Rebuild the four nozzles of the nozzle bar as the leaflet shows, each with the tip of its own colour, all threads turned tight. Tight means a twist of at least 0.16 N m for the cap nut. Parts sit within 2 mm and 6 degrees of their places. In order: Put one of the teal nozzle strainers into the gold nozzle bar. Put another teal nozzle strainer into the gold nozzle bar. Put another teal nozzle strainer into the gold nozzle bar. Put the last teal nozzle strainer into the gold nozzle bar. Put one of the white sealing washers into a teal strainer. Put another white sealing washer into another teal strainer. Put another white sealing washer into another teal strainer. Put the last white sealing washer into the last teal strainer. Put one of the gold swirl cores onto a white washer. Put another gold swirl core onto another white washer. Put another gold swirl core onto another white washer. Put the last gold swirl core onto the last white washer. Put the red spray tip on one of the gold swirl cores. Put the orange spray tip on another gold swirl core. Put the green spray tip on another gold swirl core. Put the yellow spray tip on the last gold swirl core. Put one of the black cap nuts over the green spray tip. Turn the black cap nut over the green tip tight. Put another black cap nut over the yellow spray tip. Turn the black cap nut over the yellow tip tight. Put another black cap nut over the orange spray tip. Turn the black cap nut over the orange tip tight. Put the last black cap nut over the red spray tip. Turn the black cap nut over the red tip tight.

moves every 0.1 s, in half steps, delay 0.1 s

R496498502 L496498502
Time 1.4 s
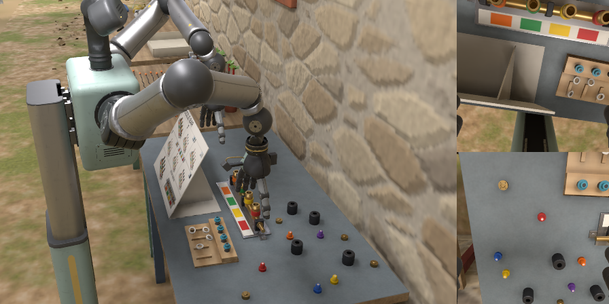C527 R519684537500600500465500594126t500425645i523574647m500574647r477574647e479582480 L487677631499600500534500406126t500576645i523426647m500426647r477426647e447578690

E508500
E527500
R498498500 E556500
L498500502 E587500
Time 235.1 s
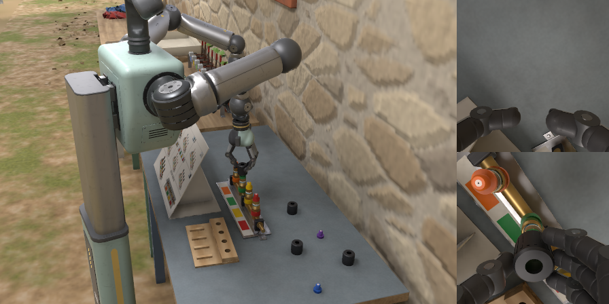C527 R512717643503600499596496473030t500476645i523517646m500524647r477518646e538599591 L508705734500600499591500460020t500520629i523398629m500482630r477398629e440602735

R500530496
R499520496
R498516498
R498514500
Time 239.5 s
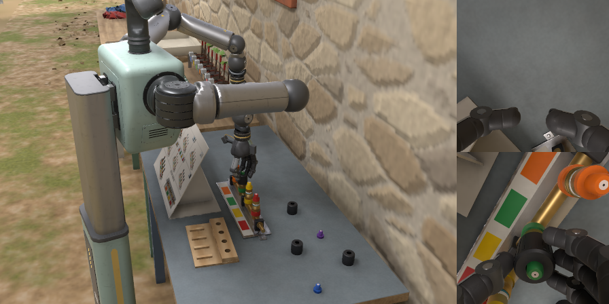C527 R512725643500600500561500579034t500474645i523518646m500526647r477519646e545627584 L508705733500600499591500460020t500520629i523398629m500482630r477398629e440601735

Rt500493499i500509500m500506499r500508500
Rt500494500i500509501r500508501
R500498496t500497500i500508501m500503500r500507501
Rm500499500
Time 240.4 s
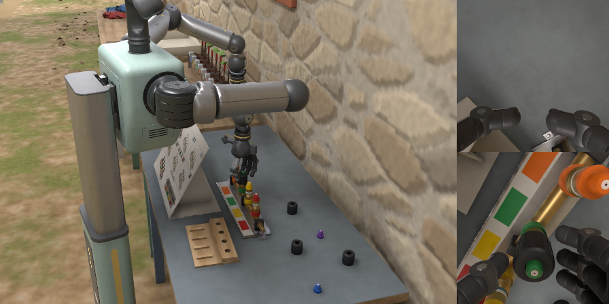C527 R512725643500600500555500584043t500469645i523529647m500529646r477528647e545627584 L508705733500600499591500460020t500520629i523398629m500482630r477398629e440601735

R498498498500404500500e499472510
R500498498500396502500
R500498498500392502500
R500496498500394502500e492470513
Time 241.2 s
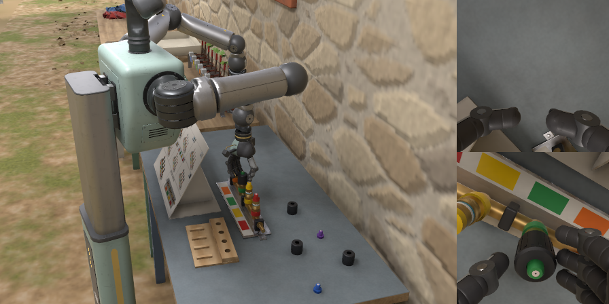C527 R512726643500600500421500561043t500469645i523529647m500529646r477529647e543615588 L508705733500600499591500460020t500520629i523398629m500482630r477398629e440601735

R500498498500394500500
R498498498500392500500e488472517
R498498498500392502500
R500498498500394502500e484468518
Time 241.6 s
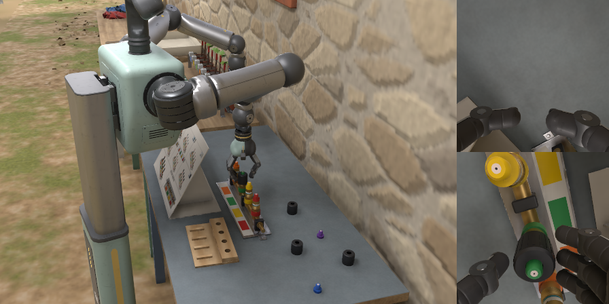C527 R512725643500600500401500485043t500469645i523529647m500529646r477529647e541609591 L508705733500600499591500460020t500520629i523398629m500482630r477398629e440602735

R498500498500394500500
R498498498500394500500
R498498498500394502500
R498498498500394502500e480472518
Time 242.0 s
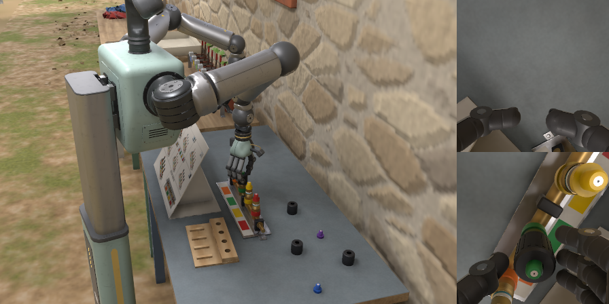C527 R512725643500600500443500418043t500469645i523529647m500529646r477529647e537602595 L508705733500600499591500460020t500520629i523398629m500482630r477398629e440601735

R497500496500396500500e489486511
R497498496500394500500
R499498496500392502500e500502500
R499498496500392502500
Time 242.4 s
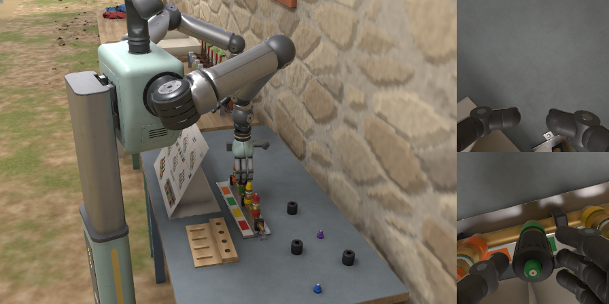C527 R512725643500600500519500402043t500469645i523529647m500529646r477529647e534598597 L508705733500600499591500460020t500520629i523398629m500482630r477398629e440601735

R499500496500394502500e502502498
R498498498500396500500e502506500
R498498498500394500500e504508499
R500498496500392500500
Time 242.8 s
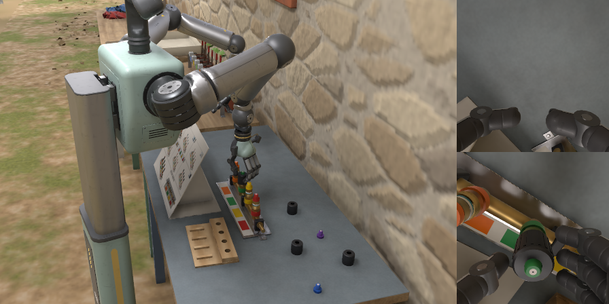C527 R512725643500600500584500446043t500469645i523529647m500529646r477529647e534598597 L508705733500600499591500460020t500520629i523398629m500482630r477398629e440601735

R500500496500398502500t500502500i500498500m500499500r500498500
R499498496498412500500t500506500i500495500m500495500r500495500
R499498496500434500500
R499498496500462500500t500506500i500495500m500495500r500495500
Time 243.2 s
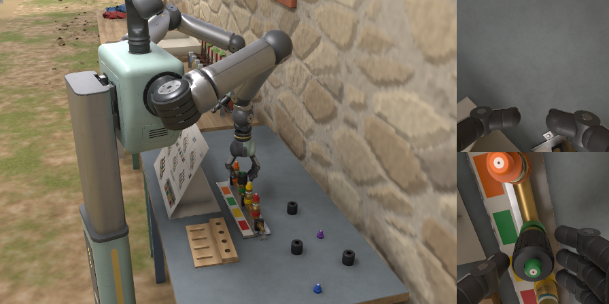C527 R512725643500600500598500518040t500470645i523527647m500528646r477527647e532595599 L508705733500600499591500460020t500520629i523398629m500482630r477398629e440601735

Rt500505500i500495500m500495500r500495500
Rt500506498i500498499m500497499r500498499
Rt500511496i500496498m500494498r500496498
Rt500513495i500496498m500493498r500495498
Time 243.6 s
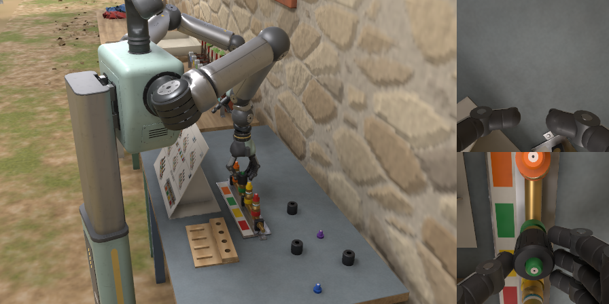C527 R512725643501600500594500534033t500475645i523522646m500525647r477522647e531593600 L508705733500600499591500460020t500520629i523398629m500482630r477398629e440601735

Rt500511496r500497499
R500498500500514500500t500512497i500496500m500490498r500496500
R502498500502538500500t500513496r500497500
R502498500502564500500t500514495i500497499m500489497r500497499
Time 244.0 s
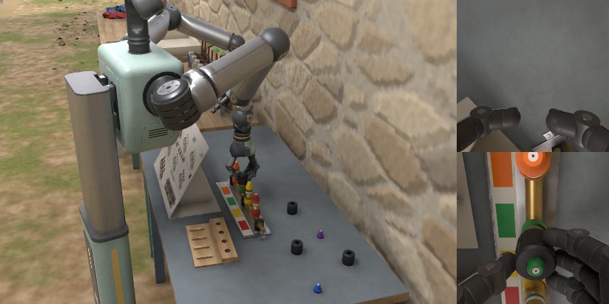C527 R511725643501600499595500531031t500477644i523518645m500526647r477518645e531594600 L508705733500600499591500460020t500520629i523398629m500482630r477398629e440601735

R502498500502588500500t500513495i500498499
R502498500500602498500t500511497i500499500r500500499
R502498500500606498500t500510497i500501501m500490498r500501501
R502498500500606498500t500509497m500491498r500502501e516528488
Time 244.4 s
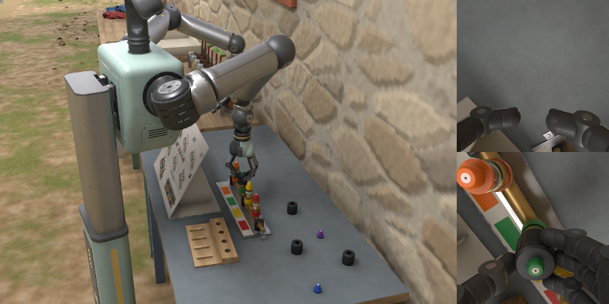C527 R511725643500600500596500471030t500478644i523516644m500525646r477515644e535599596 L508705733500600499591500460020t500520629i523398629m500482630r477398629e440601735

R504498500502608498500t500508497
R504498499502606498500i500501500m500492498
R504498499500604498500t500507498r500501500
R504498499500606498500
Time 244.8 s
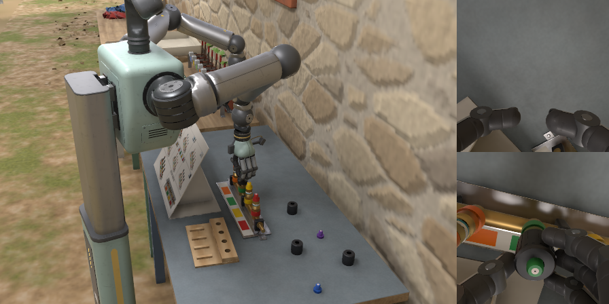C527 R511725643500600500547500412031t500477645i523517645m500526647r477517645e539605593 L508705733500600499591500460020t500520629i523398629m500482630r477398629e440601735

R504498497500606498500e512526487
R502498496500606498500t500509497i500499500m500491498
R503498494500606498500
R503498494502608498500
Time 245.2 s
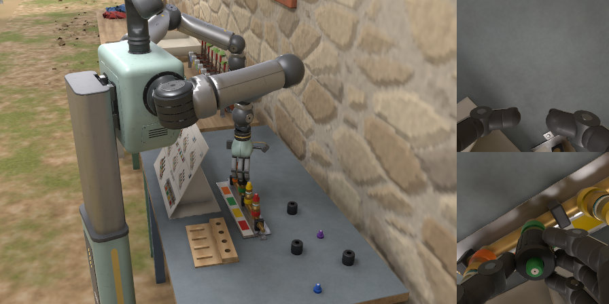C527 R512725644500600500471500404031t500477645i523518645m500526647r477517645e542612590 L508705733500600499591500460020t500520629i523398629m500482630r477398629e440601735

R503498494500606498500
R501498494500604498500e507524491
R499498494500606498500
R499496494500606500500
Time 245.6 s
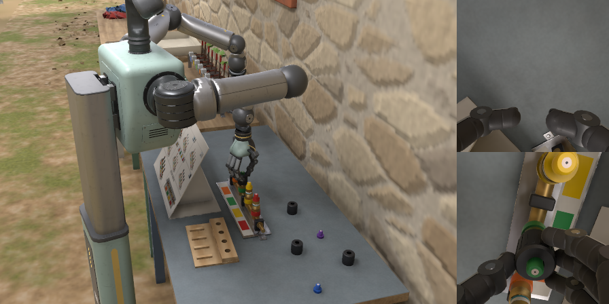C527 R512725644500600500411500454031t500477645i523517645m500526647r477517645e544618587 L508705733500600499591500460020t500520629i523398629m500482630r477398629e440601735

R499496494500606500500
R497498494500606498500e502514498
R497498494500606498500e500498504
R497496494500604498500
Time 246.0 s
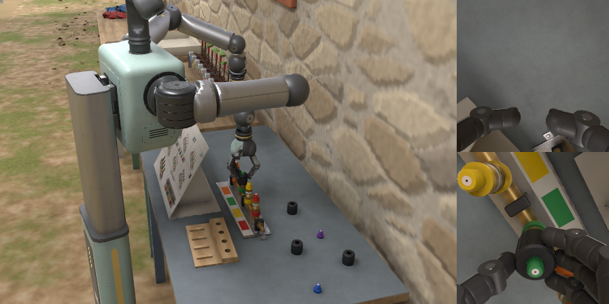C527 R513726643500600500405500531031t500477645i523517645m500526647r477517645e545623585 L509705733500600499591500460020t500520629i523398629m500482630r477398629e440602735

R495496495500604498500e500498500 Le508498499
R495498495502606500500e500498504
R494498497502604500500e500496502
R494498497502606500500e500498504
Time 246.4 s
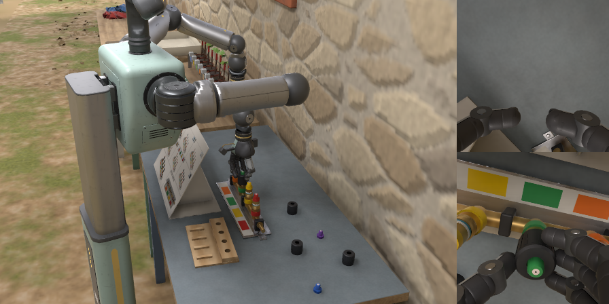C527 R513725643500600500456500590031t500477644i523517645m500526647r477517645e545623585 L508705733500600499591500460020t500520629i523398629m500482630r477398629e440602735

R494498497500606498500t500508498m500490498
R494496499500594498500t500504499m500495499
R496498500502578500500t500499500m500499500e500518498
R496498500502552500500i500501500m500501500r500501500
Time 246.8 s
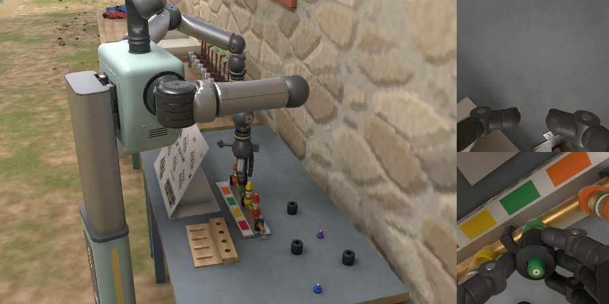C527 R512725642501600499530500596031t500477645i523517645m500526647r477517645e545625585 L508705733500600499591500460020t500520629i523398629m500482630r477398629e440601735

R498498500500522500500
R498498498500506500500t500499500i500502500m500502500r500502500
Ri500502500r500502500
Rt500495500i500506500m500505500r500506500
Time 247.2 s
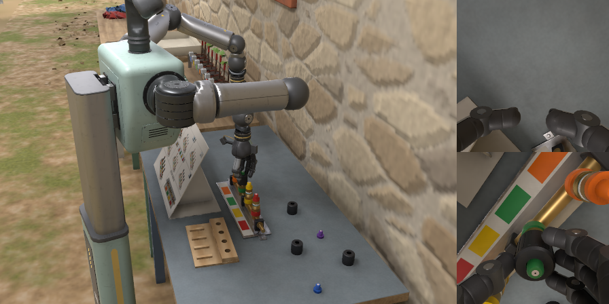C527 R512725643500600500551500586034t500475645i523518645m500527647r477518645e545626584 L508705733500600499591500460020t500520629i523398629m500482630r477398629e440601735

Rt500494500i500509501r500508501
Ri500509501m500502499r500508501
Rm500499499r500506501
R500498498500498500500i500504501r500504501
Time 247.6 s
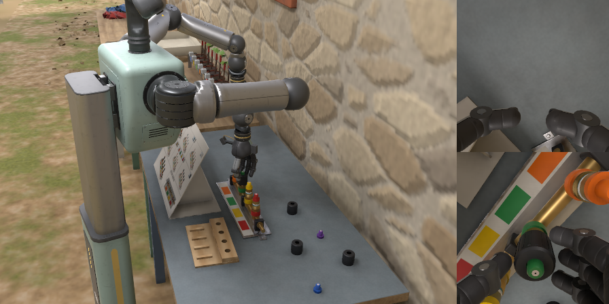C527 R512725643500600500551500586043t500471645i523525646m500531647r477525646e545626584 L508705733500600499591500460020t500520629i523398629m500482630r477398629e440601735

R500498498500482500500
R500498498500456500500
R499500496500430500500
R499500496500410500500e497478508
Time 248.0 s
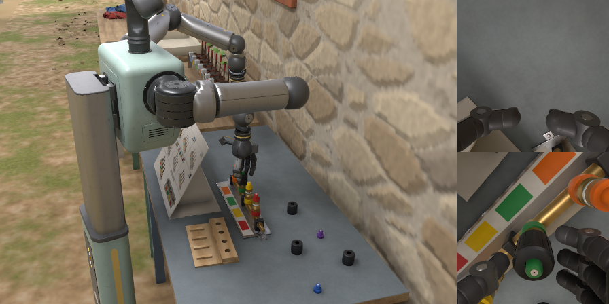C527 R512725643500600500537500593043t500469645i523529647m500530646r477529646e545625585 L508705733500600499591500460020t500520629i523398629m500482630r477398629e440601735

R500498498500398502500
R500498498500396502500e497470508
R500498498500396500500
R500498498500394500500
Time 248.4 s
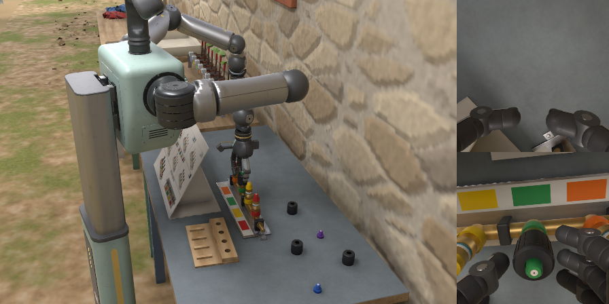C527 R512725643500600500466500594043t500469645i523529647m500530646r477529647e544619586 L508705733500600499591500460020t500520629i523398629m500482630r477398629e440602735

R500498498500394502500e490472515
R500498498498396502500
R500498498500396500500
R498500498500396500500
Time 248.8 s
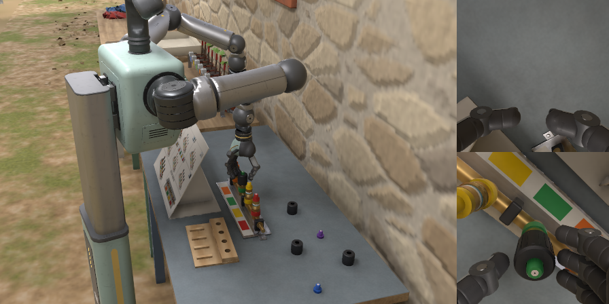C527 R513725643500600500409500541043t500469645i523529647m500530646r477529647e542613589 L508705733500600499591500460020t500520629i523398629m500482630r477398629e440602735

R498498498500396500500e488470515
R498498498500396502500
R498498498500396502500
R498498498500396502500e484470516
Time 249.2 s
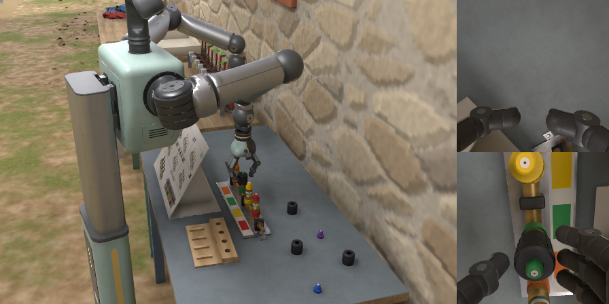C527 R512725643500600500407500464043t500469645i523529647m500530646r477529647e540607592 L508705733500600499591500460020t500520629i523398629m500482630r477398629e440602735

R498498498500396500500
R498498498500396500500
R498498498500394500500e480470518
R498498498500396502500e486484512
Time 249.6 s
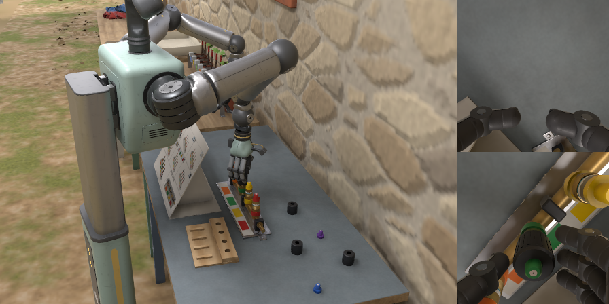C527 R512725643500600500460500409043t500469645i523529647m500530646r477529647e536600595 L508705733500600499591500460020t500520629i523398629m500482630r477398629e440602735

R499498496500398502500e496494503
R499500496500396502500e502508500
R499500496500394500500
R499498496500394500500e502502498
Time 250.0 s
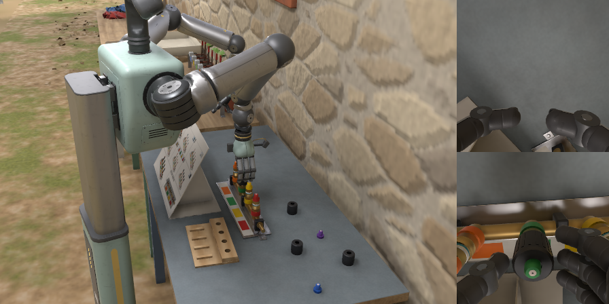C527 R512725643500600500537500407043t500469645i523529647m500530646r477529647e535598597 L508705733500600499591500460020t500520629i523398629m500482630r477398629e440602735

R499498496500396500500
R499498496500396502500e502504498
R498498498498396502500
R499498496500398500500t500501500i500499500r500499500
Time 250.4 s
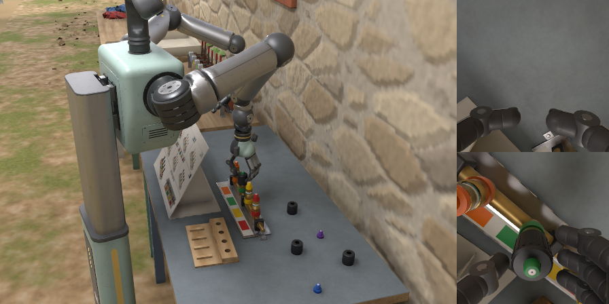C527 R512725643500600500592500461043t500469645i523529647m500530646r477529647e534597597 L508705733500600499591500460020t500520629i523398629m500482630r477398629e440602735

R500498496500410500500t500504500i500495500m500496500r500496500
R500498496500428500500t500505500m500493500r500495500
R498498498500454500500t500505500i500494500m500496500r500495500
Rt500505500i500495500m500496500r500495500
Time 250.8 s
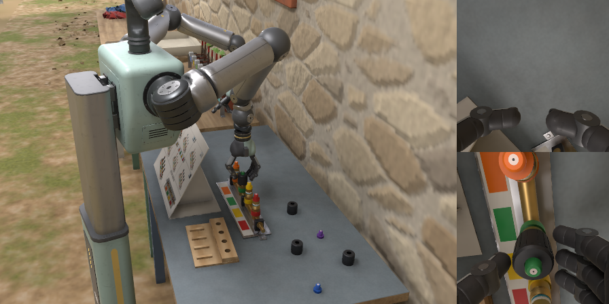C527 R512725643500600500596500527038t500472645i523526647m500527646r477526647e531593600 L508705733500600499591500460020t500520629i523398629m500482630r477398629e440602735

Rt500505500m500501500r500496500
Rt500504499i500498499m500498500r500499500
Rt500511496i500495498m500494498r500496498
R500500496500500500500t500517493i500492497m500489497r500493497
